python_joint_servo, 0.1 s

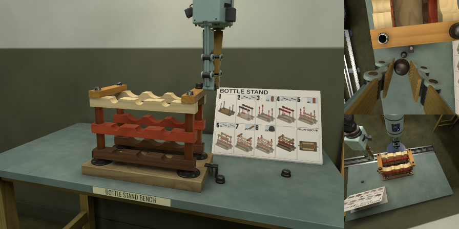R joints 26 36 105 0 39 -102, 707 -329 330, 0 0 -100, 97 -24 1, 31. Torso joints 238. Base. Camera -90 -447 412, 93 28 -23, 29 -96 0
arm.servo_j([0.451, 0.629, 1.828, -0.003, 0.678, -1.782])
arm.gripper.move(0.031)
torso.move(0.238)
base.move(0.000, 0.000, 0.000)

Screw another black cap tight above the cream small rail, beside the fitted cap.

arm.servo_j([0.447, 0.617, 1.825, -0.003, 0.702, -1.939])
arm.gripper.move(0.021)
